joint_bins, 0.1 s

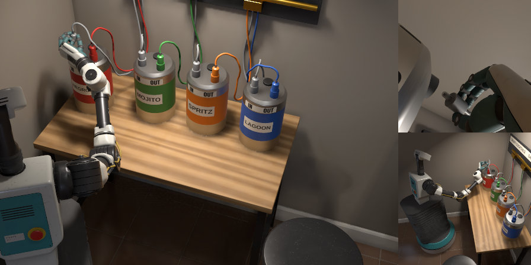R joints 57 13 71 -95 28 22, 784 -214 1062, 93 -26 27, 23 97 12, 16, tips 16 30 124, 23 64 125, 5 58 124, -10 43 56, -22 42 51. Torso joints 180. Base. Camera -1011 -217 2242, 69 -20 -69, -25 -97 3

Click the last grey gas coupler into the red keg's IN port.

127 131 130 116 133 137 3 128 128 128 128 128 128 128 128 128 128 128 128 128 128 128 128 128 128 128
